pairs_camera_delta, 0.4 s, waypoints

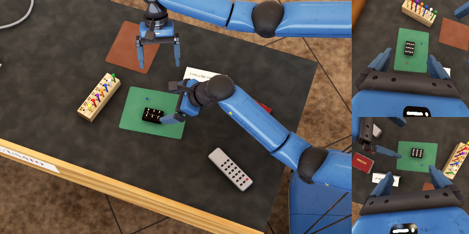R -48 -162 1680, 6 81 59, -100 6 2, 94. L -17 -36 1674, -60 17 79, 25 -89 38, 94. Base. Camera 1631, -4 -41 -91

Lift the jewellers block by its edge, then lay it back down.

done
